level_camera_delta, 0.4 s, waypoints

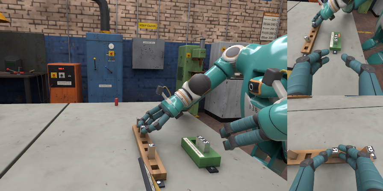R 10 223 532, -77 63 -14, -18 -1 98, 14, tips 0 -16 146, 12 16 147, -12 16 147. L 198 149 314, -16 63 76, 98 0 20, 30, tips 0 24 145, 12 -23 146, -12 -23 147. Base. Camera 273, 1 21 98, 100 -3 0

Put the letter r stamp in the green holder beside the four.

R500496500500499500486t500517492i500487495m500486495 L500500500500500500499t500500500i500501500m500500500 B500500500
